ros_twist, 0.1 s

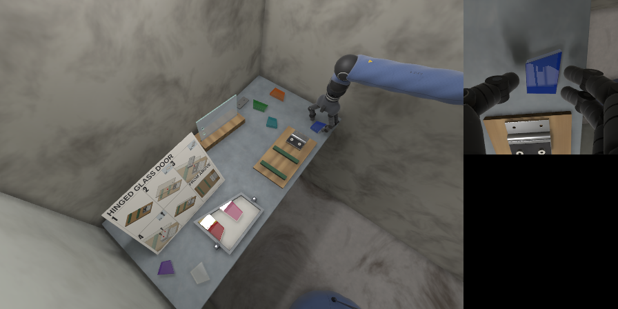R 752 -725 47, 1 1 -100, -99 15 -1, 57, tips 0 -40 176, 15 40 178, -15 39 178. Base. Camera 619 69 990, 34 -35 -88, -77 -64 -4

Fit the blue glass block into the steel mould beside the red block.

twist: {linear: {x: -0.005, y: 0.004, z: -0.061}, angular: {x: -0.07, y: -0.03, z: -0.06}}
gripper: {position: 0.047}
thumb: {thumb_x: 0.000, thumb_y: 0.081, thumb_z: -0.012}
index: {index_x: 0.000, index_y: -0.064, index_z: -0.012}
middle: {middle_x: 0.000, middle_y: -0.062, middle_z: -0.012}
cmd_vel: {linear: {x: 0.000, y: 0.000}, angular: {z: 0.00}}
